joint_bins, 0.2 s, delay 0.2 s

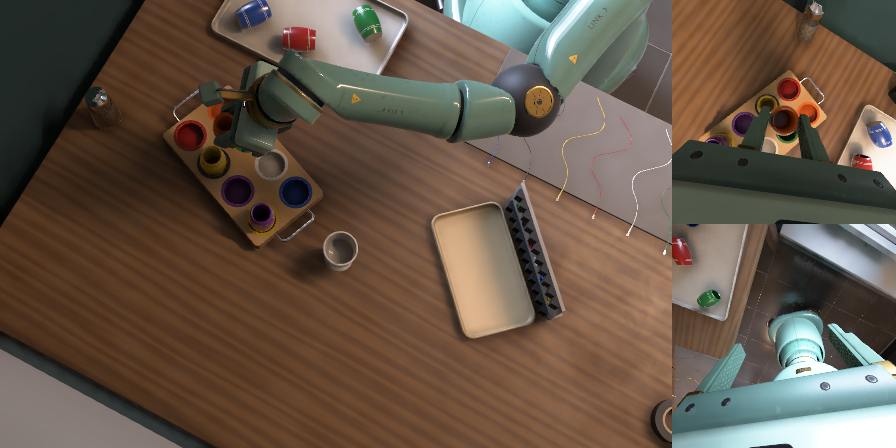R joints 131 11 -94 101 -96 104 -124, 412 17 230, 0 0 -100, 0 -100 0, 110. L joints 84 45 -53 65 97 -89 19, 710 379 117, 47 -16 -87, -33 -94 0, 37. Torso joints 224. Camera 680 843 1324, -8 -24 -97, -99 16 4

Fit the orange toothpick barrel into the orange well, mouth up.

128 128 128 128 128 128 128 255 122 124 126 132 120 135 134 0 128
